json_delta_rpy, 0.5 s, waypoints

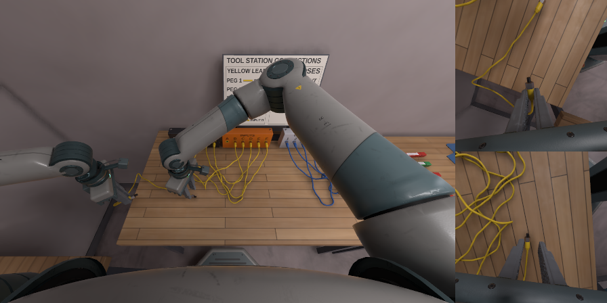R 397 155 85, 0 0 -100, -95 33 0, 30. L 353 382 123, 0 0 -100, -87 -50 0, 12. Base. Head 0 52. Camera 130 3 700, 61 0 -79, 0 -100 0

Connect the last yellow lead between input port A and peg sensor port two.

{"right": {"position": {"x": 15.4, "y": 26.9, "z": -69.6}, "rotation": {"roll": -0.3, "pitch": 0.3, "yaw": 7.2}}, "left": {"position": {"x": -0.1, "y": 0.2, "z": -0.2}, "rotation": {"roll": 0.0, "pitch": 0.0, "yaw": -0.1}, "grip": 0.00}, "base": {"forward": -0.2, "left": 0.1, "turn_left": 0.0}}
